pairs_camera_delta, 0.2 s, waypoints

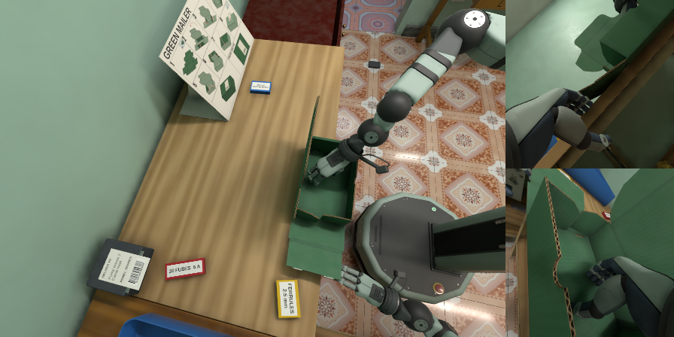R 222 29 730, 6 40 91, -92 37 -10, 49, tips 11 8 104, 17 69 105, 3 69 105, -11 71 103. L 238 286 663, -70 -10 71, 55 55 63, 58, tips 13 -4 104, 18 -75 105, 3 -74 106, -10 -75 103. Base. Camera 1510, -7 -40 -92

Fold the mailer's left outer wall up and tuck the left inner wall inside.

R: position x=+5 y=+4 z=+13 rotation rx=+0.2 ry=+0.2 rz=-0.4 grip=-1 thumb thumb_x=+2 thumb_y=+2 thumb_z=+1 index index_x=+0 index_y=+1 index_z=+0 middle middle_x=+0 middle_y=+0 middle_z=+0 ring ring_x=+0 ring_y=+1 ring_z=+0 | L: position x=-2 y=-17 z=-26 rotation rx=-1.1 ry=+4.6 rz=+4.6 thumb thumb_x=+0 thumb_y=+0 thumb_z=+0 index index_x=+0 index_y=+0 index_z=+0 middle middle_x=+0 middle_y=+0 middle_z=+0 ring ring_x=+0 ring_y=+0 ring_z=+0 | base forward=+0 left=+0 turn_left=+0.0
